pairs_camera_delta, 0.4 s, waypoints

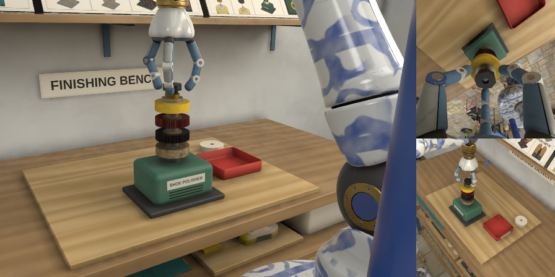R -73 -109 785, -2 95 30, 84 18 -51, 55, tips 0 -36 146, 31 18 147, -31 18 147. Base. Camera 393, 2 -95 -30

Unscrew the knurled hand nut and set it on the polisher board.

position x=+0 y=+0 z=+0 grip=-34 thumb thumb_x=+0 thumb_y=+14 thumb_z=+0 index index_x=-13 index_y=-7 index_z=+0 middle middle_x=+13 middle_y=-7 middle_z=+0 | base forward=+0 left=+0 turn_left=+0.0
